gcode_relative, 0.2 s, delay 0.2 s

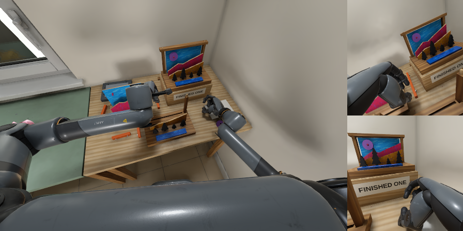R 548 -210 47, 40 57 -72, 91 -37 20, 11, tips 18 27 108, 26 65 109, 6 44 75, -13 41 66. L 523 46 172, 17 -22 -96, -97 -23 -12, 18, tips 16 -30 123, 25 -64 125, 6 -64 125, -13 -40 66. Base. Head -4 57. Camera 119 -5 637, 54 -4 -84, -8 -100 0

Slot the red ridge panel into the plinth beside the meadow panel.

T2 G91 G1 X17.6 Y39.5 Z-3.5 A0.4 B-1.4 C0.3 S17.8
